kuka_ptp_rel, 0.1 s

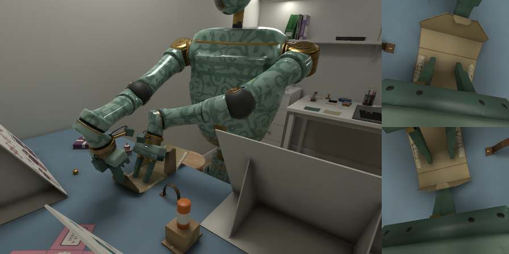R joints 66 7 -46 43 102 -136 -102, 543 -155 52, -34 3 -94, 4 100 2, 0. L joints 75 -16 -108 67 69 -86 121, 461 -148 16, 47 -2 -88, -4 -100 0, 40. Torso joints 322. Base. Camera 954 333 454, -81 -47 -34, -52 85 4

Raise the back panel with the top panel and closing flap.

R: PTP_REL {A1 -1.14, A2 1.23, A3 -0.42, A4 3.35, A5 3.14, A6 -2.24, A7 3.43}
L: GRIP(39.7)
